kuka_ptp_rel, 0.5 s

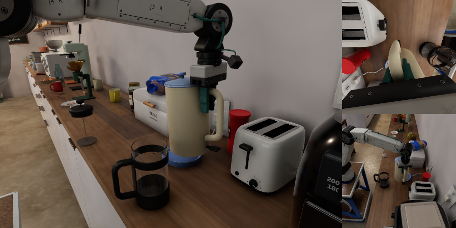R joints 13 23 76 0 81 -116, 856 -173 248, 0 0 -100, -98 -22 0, 20. Camera 439 -586 436, 54 77 -34, 81 -58 -2

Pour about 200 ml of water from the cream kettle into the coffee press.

PTP_REL {A1 7.95, A2 -4.19, A3 4.84, A4 -3.76, A5 -2.66, A6 -7.13}
GRIP(0.8)
